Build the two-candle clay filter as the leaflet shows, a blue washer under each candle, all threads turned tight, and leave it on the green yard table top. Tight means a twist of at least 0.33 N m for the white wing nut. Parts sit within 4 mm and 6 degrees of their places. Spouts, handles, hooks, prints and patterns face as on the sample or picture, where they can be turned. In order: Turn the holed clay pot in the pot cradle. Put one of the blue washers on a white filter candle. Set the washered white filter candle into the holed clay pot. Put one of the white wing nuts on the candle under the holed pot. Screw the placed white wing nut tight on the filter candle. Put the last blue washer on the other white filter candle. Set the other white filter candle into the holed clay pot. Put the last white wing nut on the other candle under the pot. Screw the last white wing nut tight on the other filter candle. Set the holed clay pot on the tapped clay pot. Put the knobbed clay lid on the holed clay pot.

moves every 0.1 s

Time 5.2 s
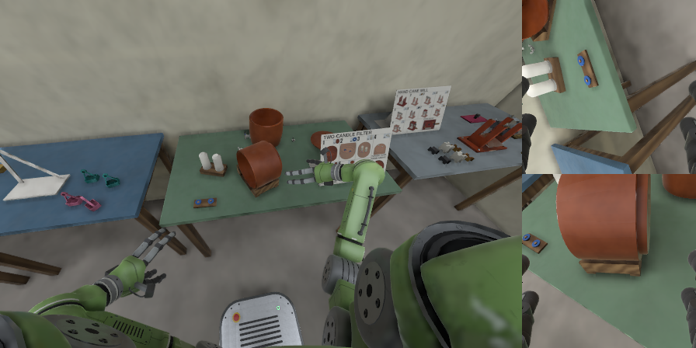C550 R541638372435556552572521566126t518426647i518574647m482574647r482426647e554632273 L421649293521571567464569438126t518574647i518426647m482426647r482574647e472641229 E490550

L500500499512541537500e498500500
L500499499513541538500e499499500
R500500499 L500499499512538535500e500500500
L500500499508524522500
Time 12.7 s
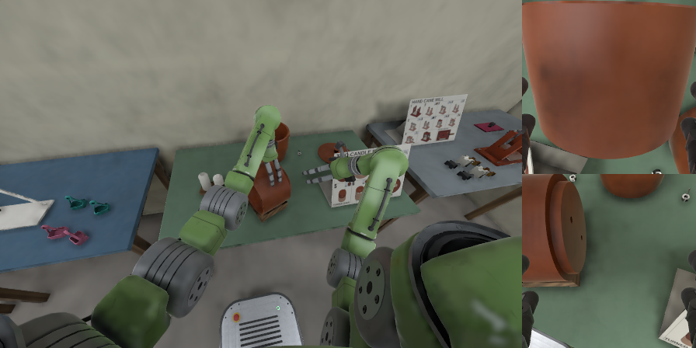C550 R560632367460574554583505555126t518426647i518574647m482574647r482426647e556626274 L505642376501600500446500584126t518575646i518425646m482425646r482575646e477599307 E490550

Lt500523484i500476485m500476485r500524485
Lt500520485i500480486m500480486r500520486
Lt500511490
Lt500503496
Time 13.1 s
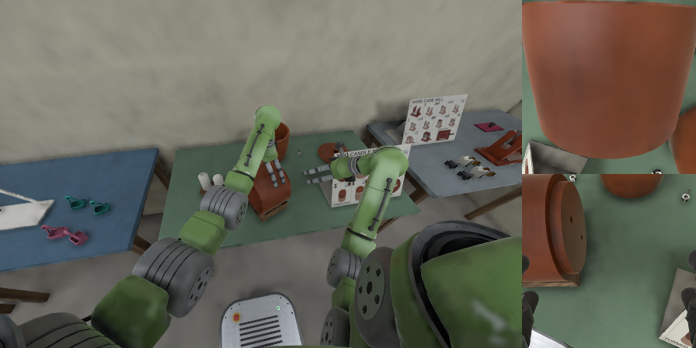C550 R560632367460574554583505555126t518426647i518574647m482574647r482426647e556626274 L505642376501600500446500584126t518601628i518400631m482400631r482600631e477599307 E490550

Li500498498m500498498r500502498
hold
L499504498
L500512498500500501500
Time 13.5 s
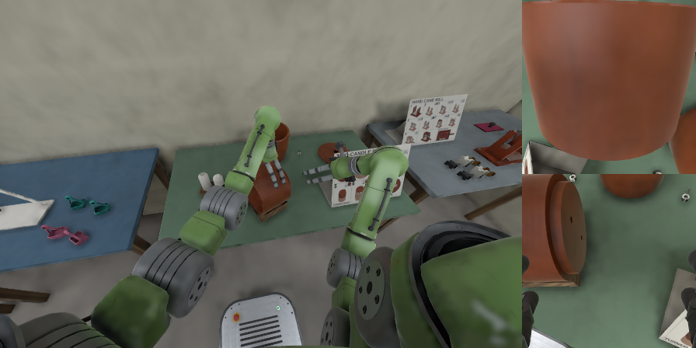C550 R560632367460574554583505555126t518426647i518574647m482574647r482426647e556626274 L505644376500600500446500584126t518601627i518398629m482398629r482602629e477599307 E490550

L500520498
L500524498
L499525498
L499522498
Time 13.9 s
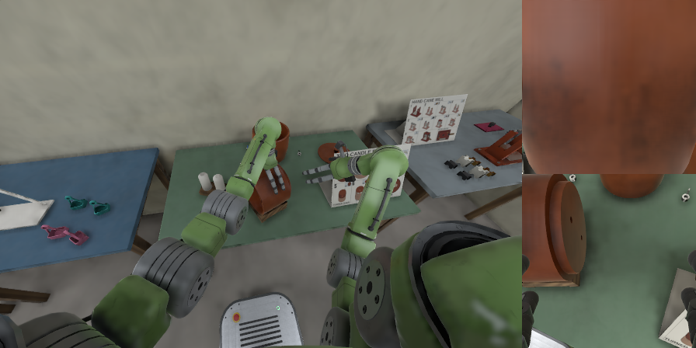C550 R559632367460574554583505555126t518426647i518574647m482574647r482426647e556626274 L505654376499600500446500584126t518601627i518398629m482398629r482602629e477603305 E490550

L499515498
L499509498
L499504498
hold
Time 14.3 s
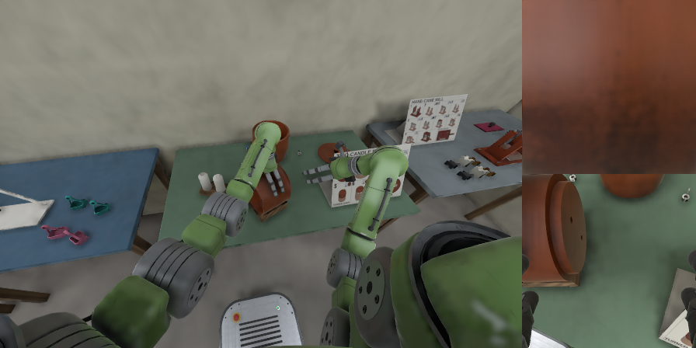C550 R560632367460574554583505555126t518426647i518574647m482574647r482426647e556626274 L505658376500600500446500584126t518601627i518398629m482398629r482602629e477604305 E490550

hold
L499499499
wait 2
Lt500495504i500506504m500506504r500494504
hold
Lt500495504i500506503m500506503r500494503
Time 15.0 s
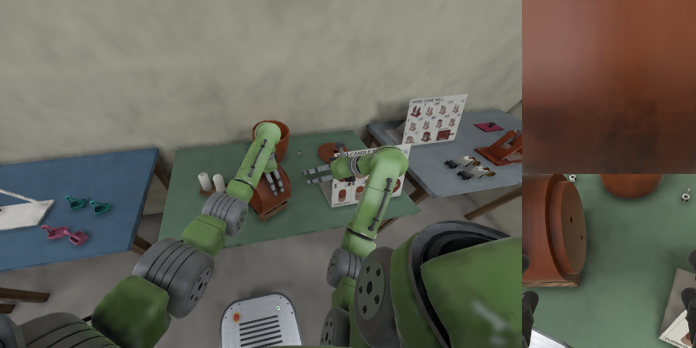C550 R560632367460574554583505555126t518426647i518574647m482574647r482426647e556626274 L505658376500600500446500584126t518597630i518402631m482402631r482598631e477604305 E490550

Lt500495505i500505503m500505503r500495503
Lt500495504i500499500m500499500r500501500
Lt500495503i500507505m500507505r500492505
Lt500496502i500509506m500509506
Li500510506m500510506r500491505
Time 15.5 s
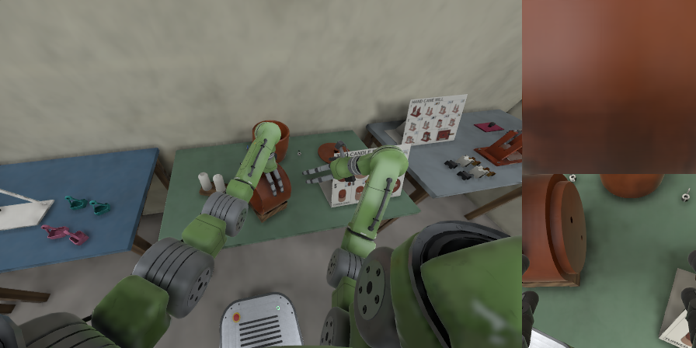C550 R560632367460574554583505555126t518426647i518574647m482574647r482426647e556626274 L505657376500600500446500584126t518595632i518404633m482404633r482595633e477604305 E490550

Lr500493504
hold
Lr500492505
L498501497500501500500
L499500495500503500500
L499500493500505500500
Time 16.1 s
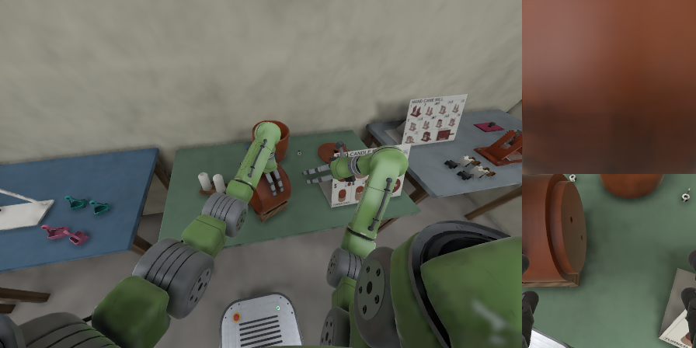C550 R559632367460574554583506555126t518426647i518574647m482574647r482426647e556626274 L505657376500600500447500585126t518596632i518405633m482405634r482596632e477605305 E490550

R499499498 L499501490500508500500i500507504m500506504r500491506
L500501488500511500500
L501501485500514500500t500495503i500505503m500504502r500488507
L503502483499515500500
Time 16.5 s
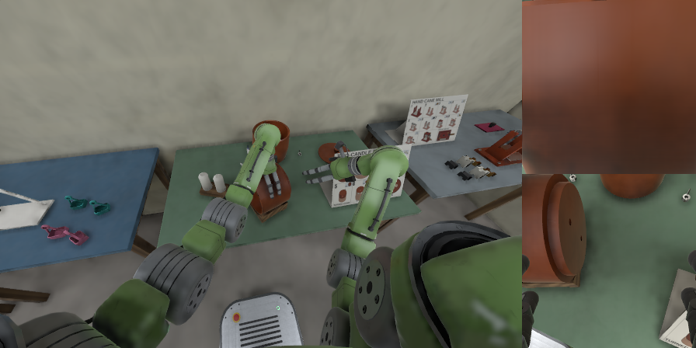C550 R560632367460574554583505555126t518426647i518574647m482574647r482426647e557626274 L505657373499600501456499590126t519597631i518408635m482409636r482599631e477609302 E490550

L504503482499516500500i500503502m500501500r500484510
L504504482498516500500i500500501m500503502r500483510e500513492
L505504481498517500500t500494504i500505503r500488508e500512492
L505505481497517500500e501510493
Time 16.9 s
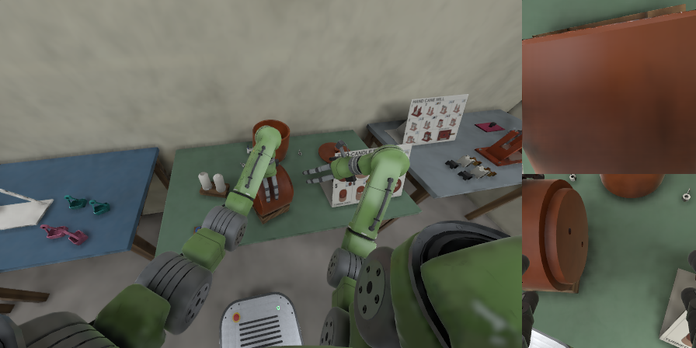C550 R560631367460574554583505555126t518426647i518574647m482574647r482426647e557625274 L505656369499600503471497596126t519596631i518407635m482411637r482601630e477613298 E490550

L504505481497517500500e500508493
L502505482497516500500e499508493
L501505482497516500500t500495503r500485509e499508492
L499505482497517500500e499508492
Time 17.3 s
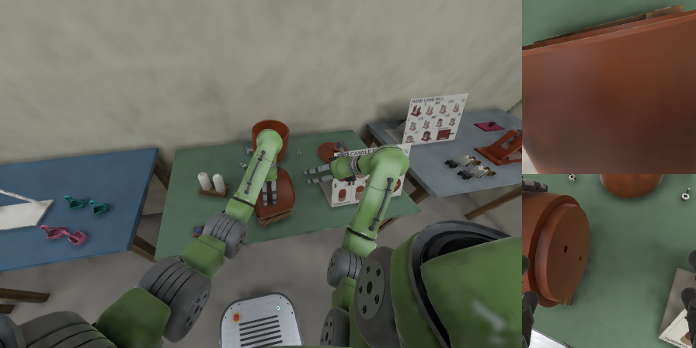C550 R560631367460574554583506555126t518426647i518574647m482574647r482426647e556625274 L506656364500600502491497600126t519595631i518408635m482412638r482602629e476617295 E490550

L499505482497517500500e499508492
L499506482497517500500e499508493
L499506483498517501500i500508504m500501500r500485509
L499506483498517501500
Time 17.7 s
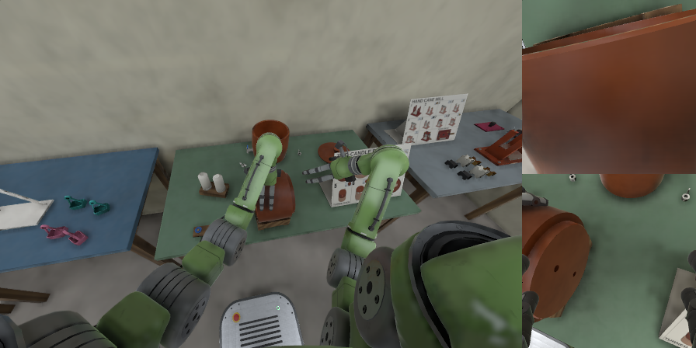C550 R559631367460574554583506555126t518426647i518574647m482574647r482426647e556625274 L506656359500600503509497600126t519595632i518407634m482411637r482601629e475620292 E490550

L499506484497516501500
L498506486497514501500
L498506488497512501500
L498506490497510501500t500497503i500509506
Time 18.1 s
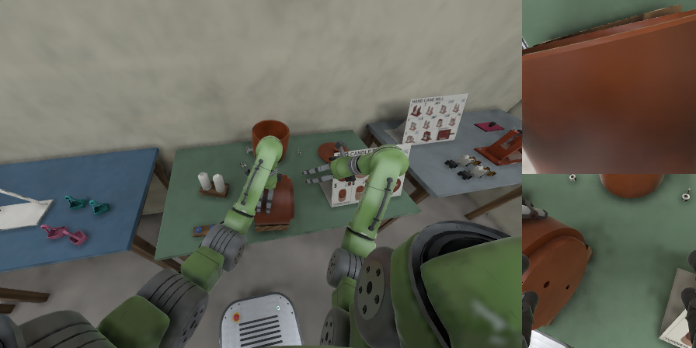C550 R559631367460574554583506555126t518426647i518574647m482574647r482426647e556625274 L507656356500600503522497598126t519595632i518407634m482411637r482601629e475622289 E490550

hold
L498506494
hold
hold
L498506495497504501500t500499501i500505503m500500501r500493505
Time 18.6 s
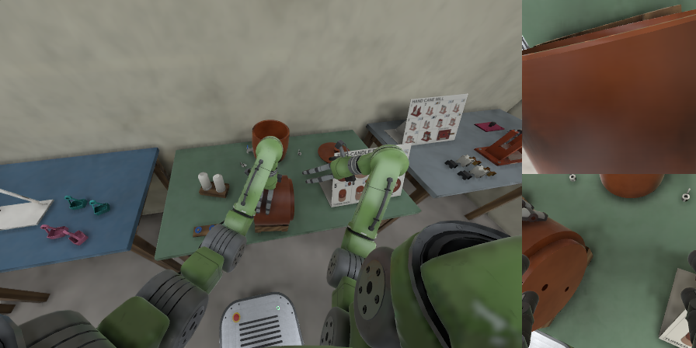C550 R559631367460574554583505555126t518426647i518574647m482574647r482426647e556625274 L507656355500600503523497597126t519595632i518407635m482412637r482601629e475622289 E490550

L498505496497503501500t500499500i500500499m500499500r500500501
L497501497498501501500t500501499i500499499m500499499r500501499
L497495498498499500500t500501499i500497499m500498498
L498486500499497500500t500501499i500496499m500497498
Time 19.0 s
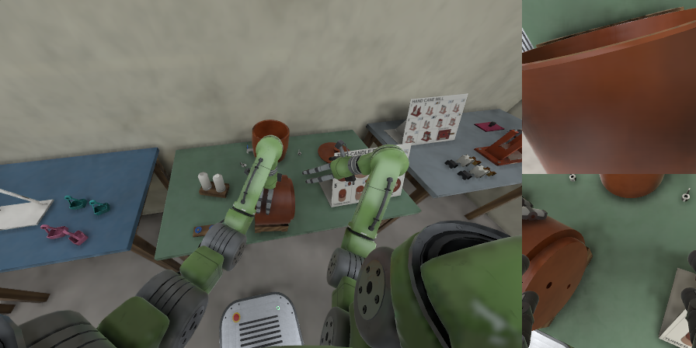C550 R559631367460574554583506555126t518426647i518574647m482574647r482426647e556625274 L506655355500600501521500598126t519597630i518405633m482410636r482602628e475621290 E490550

L498479501499495500500t500502498i500496498m500496498
L499475501500495500500t500504496i500495496m500489493
L499474501500495500500t500503498i500495497
L500478501500496500500i500496497m500492495
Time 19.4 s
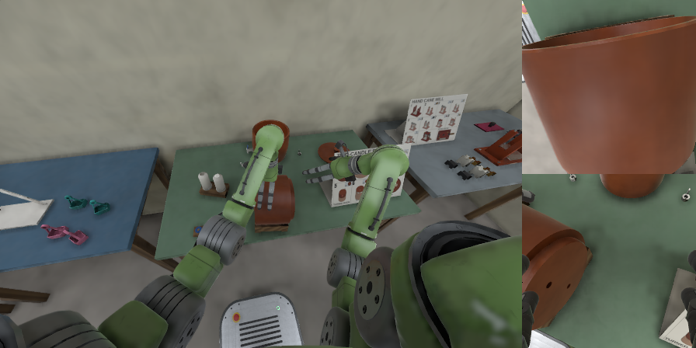C550 R560631367460574554583505555126t518426647i518574647m482574647r482426647e556625275 L507645356500600500513500599126t519601627i518398629m482401631r482601630e475612291 E490550

L499483500500497500500
Re500501501 L499491499e499486500
L499496499
hold
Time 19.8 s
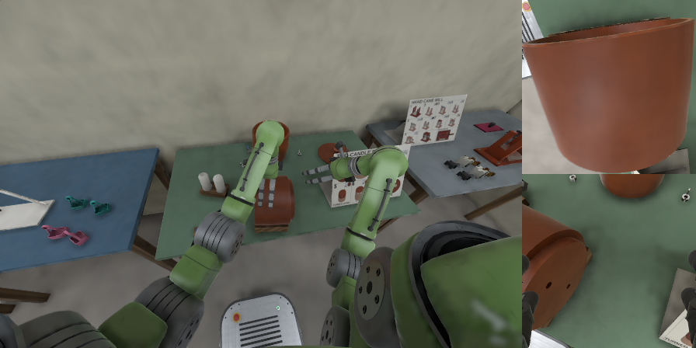C550 R560632367460574554583505555126t518426647i518574647m482574647r482426647e556627275 L507643357500600500511500599126t519601627i518398629m482398629r482601630e475607291 E490550

hold
Lr500501499
Lt500496503i500504503m500504503r500498502
Lt500488510i500512509m500513509r500489508
Lt500479516i500522515m500522515r500479515
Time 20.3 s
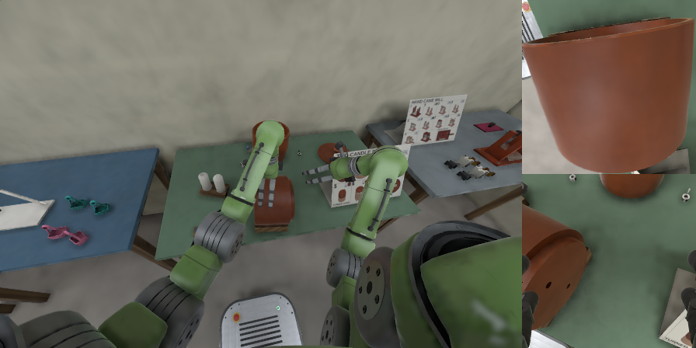C550 R560632367460574554583505555126t518426647i518574647m482574647r482426647e556627275 L507643357500600500512500599126t519594634i518405634m482405634r482595634e475607291 E490550

Lt500478516i500524515m500524515r500476515
Lt500484510r500482510
hold
hold
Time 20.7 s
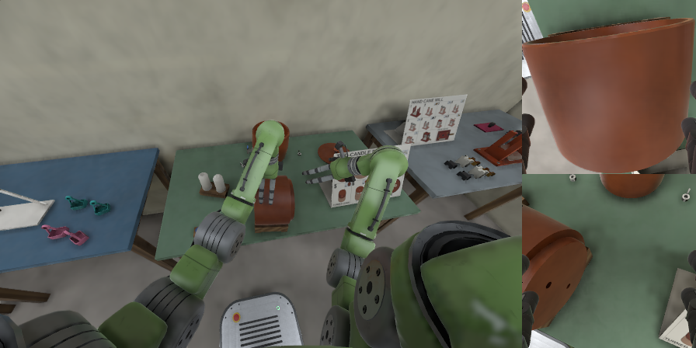C550 R560632367460574554583505555126t518426647i518574647m482574647r482426647e556627275 L507643357500600500512500599126t519574647i518425647m482425647r482575646e475607291 E490550

hold
hold
Lt500505498i500496498m500496498r500504498
Lt500514492i500486493m500486493r500514493
Lt500522485i500478486m500477486r500523486
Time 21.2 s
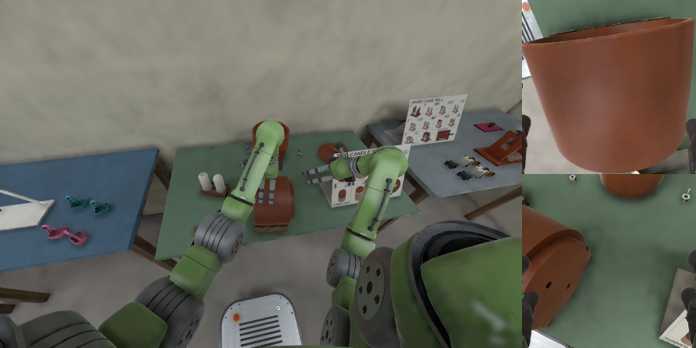C550 R560632367460574554583505555126t518426647i518574647m482574647r482426647e556627275 L507643357500600500512500599126t519583642i518418643m482418643r482582643e475607291 E490550

Lt500522483i500477484m500477484r500524484
Lm500484488
Li500491493
hold
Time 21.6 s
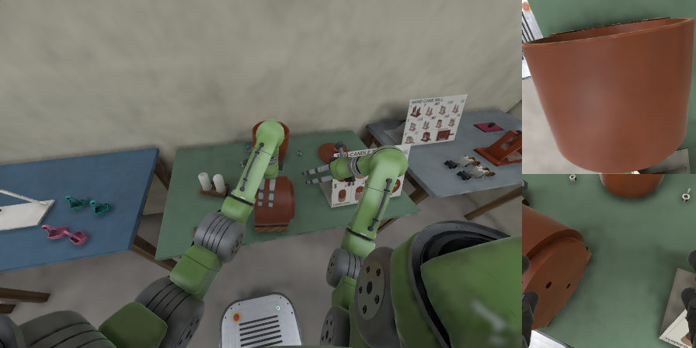C550 R560632367460574554583505555126t518426647i518574647m482574647r482426647e556627275 L507643357500600500512500599126t519601628i518398629m482398629r482602629e475607291 E490550

hold
L503504499500497500500
L507509500500494500500
L510515501500492499500
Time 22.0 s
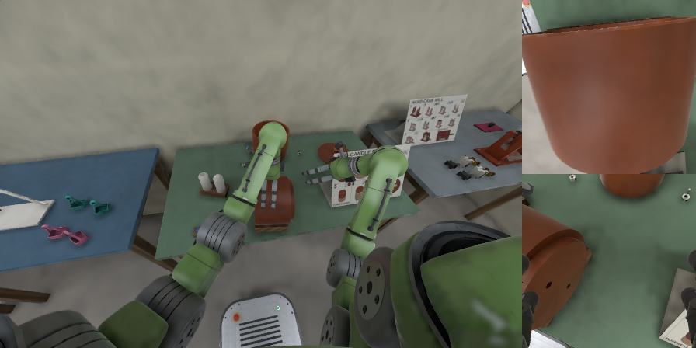C550 R560632367460574554583505555126t518426647i518574647m482574647r482426647e556627275 L508645357499600500508500600126t519601627i518397628m482398629r482602629e476608291 E490550

L511518501500491499500
L509521500500492500500
L506521500500494500500
L503519499
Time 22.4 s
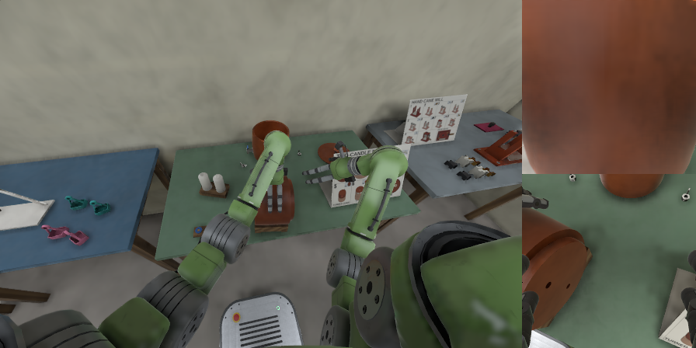C550 R559632367460574554583505555126t518426647i518574647m482574647r482426647e556627275 L512654358500600499496501600126t519601627i518397629m482398629r482602629e478611292 E490550

L501515499501499499500
L499510498m500500499
L499505498
L499502499
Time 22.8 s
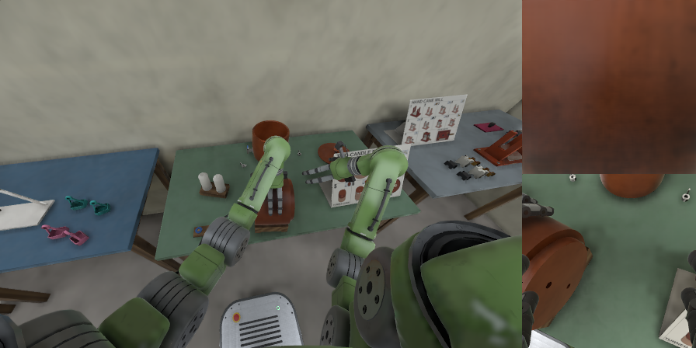C550 R560632367460574554583505555126t518426647i518574647m482574647r482426647e556627275 L513658358500600500495500600126t519601627i518397629m482399630r482602629e478614291 E490550

hold
L499499499
hold
Lt500497502i500504502m500503502r500497502
Lt500495504i500506504m500506504r500494504
Lr500495503
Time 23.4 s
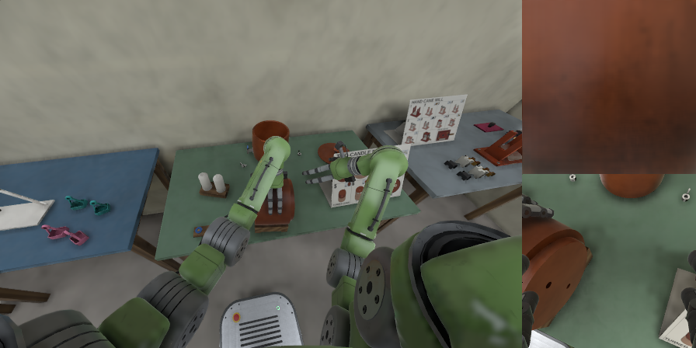C550 R560632367460574554583505555126t518426647i518574647m482574647r482426647e556627275 L513658358500600500495500600126t519598630i518402631m482404632r482598631e478614291 E490550

Lt500496503i500506503m500505503r500495503
Lt500493505m500499499r500495502
Lt500494505i500501500r500501500
Lt500495503i500506504m500508505r500493504
Lm500509506
Lt500494503i500509505r500491505
Li500509506r500493505
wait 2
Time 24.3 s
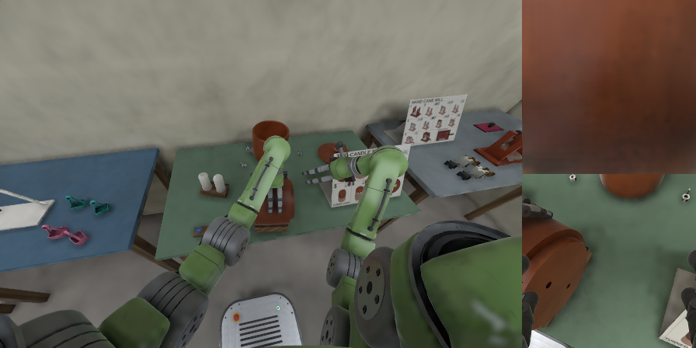C550 R560632367460574554583505555126t518426647i518574647m482574647r482426647e556627275 L513658358500600500495500600126t519594632i518405633m482405633r482595633e478614291 E490550

L498500498500502500500
L496501497500504500500
L494501497500506500500
L492501496500508500500m500506504r500492505
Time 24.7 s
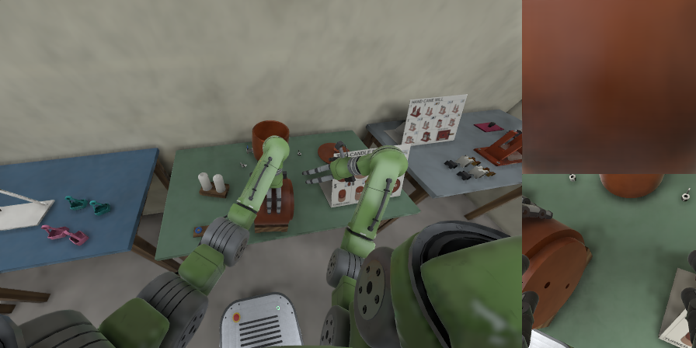C550 R559632367460574554583506555126t518426647i518574647m482574647r482426647e556627274 L512658358501600500499500600126t519595632i518406634m482406634r482596633e477614291 E490550

L491501495500511500500
L489501494500512501500i500507504m500505503r500490506
L490501493500512501500m500503502
L491502494500511500500m500502501r500488508
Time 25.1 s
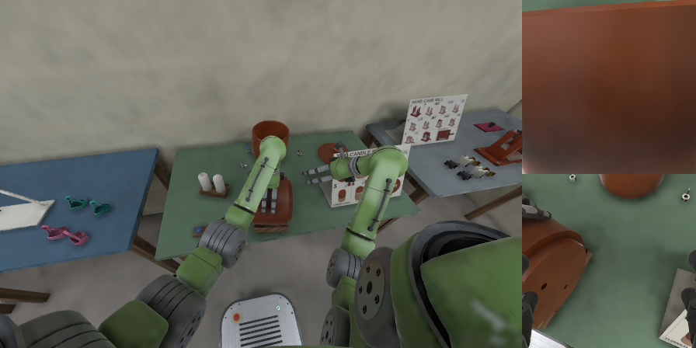C550 R559632367460574554583505555126t518426647i518574647m482574647r482426647e556627274 L509658357500600500510500600126t519595632i518406634m482408635r482598632e475616290 E490550

L492503494500509500500
L493503495500508501500m500501500r500485509
hold
Lm500500499r500483510
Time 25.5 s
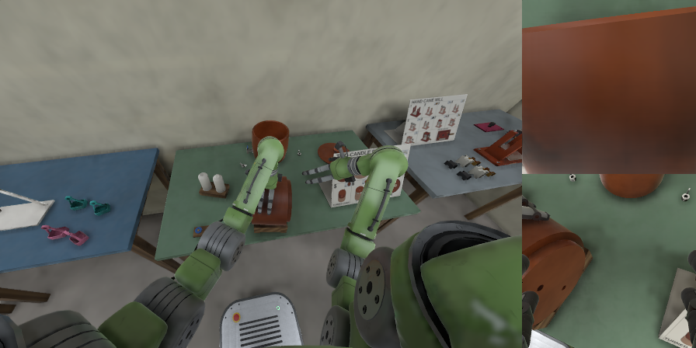C550 R559632367460574554583506555126t518426647i518574647m482574647r482426647e556627274 L507657356500600501518499598126t519595632i518406634m482408635r482599631e474617289 E490550

hold
L496503495499503500500
hold
hold
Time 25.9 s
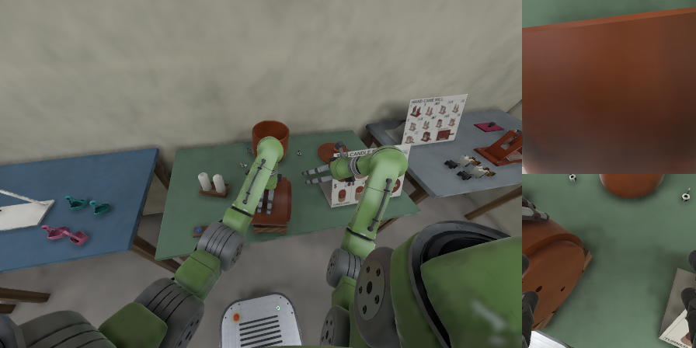C550 R559632367460574554583506555126t518426647i518574647m482574647r482426647e556627274 L507657356501600501520498598126t519594632i518406633m482408634r482598631e474617288 E490550

hold
hold
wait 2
L498503497499504500500
L498503497499507500500
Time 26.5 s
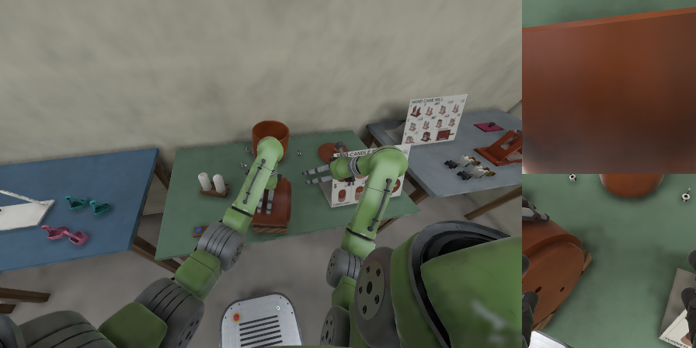C550 R559632367460574554583506555126t518426647i518574647m482574647r482426647e556627274 L507657356500600501520499598126t519594632i518405633m482408634r482598632e474617289 E490550

L499503496499510501500
L500503496499513501500t499497503i500510506m500501501
L501503496498514500500
L500504496498512500500
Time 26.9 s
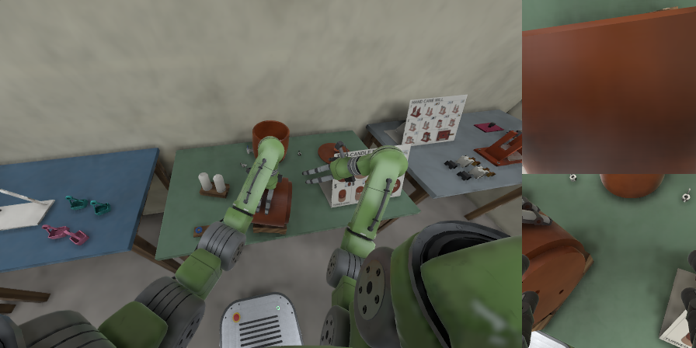C550 R560632367460574554583505555126t518426647i518574647m482574647r482426647e556627275 L508657357500600502529498596126t519594633i518405633m482408634r482598632e475617289 E490550

L499505496498510501500
hold
hold
L499506495
